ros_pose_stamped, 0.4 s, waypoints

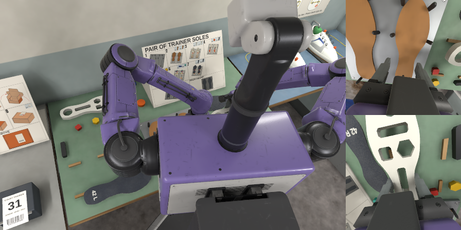R 461 -211 55, 12 4 -99, -95 -30 -13, 56. L 351 -13 72, 1 0 -100, 26 -97 1, 69. Base. Camera -231 190 968, 60 -10 -79, -10 -99 5
right_pose: {position: {x: 0.4614, y: -0.2113, z: 0.0545}, orientation: {x: -0.804, y: 0.591, z: -0.036, w: 0.053}}
right_gripper: {position: 0.0562}
left_pose: {position: {x: 0.3506, y: -0.0133, z: 0.0715}, orientation: {x: 0.991, y: 0.130, z: 0.003, w: 0.003}}
left_gripper: {position: 0.0686}
base: {forward: 0.0000, left: 0.0000, turn_left: 0.000}

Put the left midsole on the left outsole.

right_pose: {position: {x: 0.4375, y: -0.1623, z: 0.0891}, orientation: {x: -0.868, y: 0.493, z: -0.026, w: 0.047}}
right_gripper: {position: 0.0463}
left_pose: {position: {x: 0.3936, y: 0.0896, z: 0.0777}, orientation: {x: 1.000, y: -0.020, z: 0.003, w: 0.004}}
left_gripper: {position: 0.0782}
base: {forward: 0.0000, left: 0.0000, turn_left: -0.001}
